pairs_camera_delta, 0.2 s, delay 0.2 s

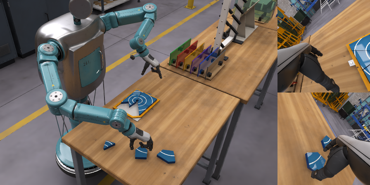R 12 264 1269, -3 79 61, 100 6 -2, 49, tips 15 3 124, 16 90 125, 6 44 75. L 81 -106 1652, -2 79 61, -96 -20 22, 72, tips 15 12 123, 15 -105 124, 6 -44 74. Base. Camera 1028, 3 -79 -61

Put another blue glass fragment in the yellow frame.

R: position x=-1 y=+17 z=+12 middle middle_x=+0 middle_y=+0 middle_z=+0 | L: position x=+0 y=+0 z=+0 grip=+1 thumb thumb_x=+0 thumb_y=+0 thumb_z=+0 index index_x=+0 index_y=+0 index_z=+0 middle middle_x=+0 middle_y=+0 middle_z=+0 | base forward=+0 left=+0 turn_left=+0.0
